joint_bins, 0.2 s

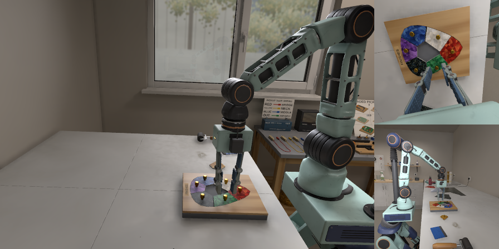R joints -15 0 -1 126 1 54 -83, 361 81 72, 0 1 -100, -99 -11 0, 32. Torso joints 295. Base. Camera 502 670 450, -3 -95 -31, -100 1 4

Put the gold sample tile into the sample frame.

138 120 119 127 127 136 130 75 128 128 128 128
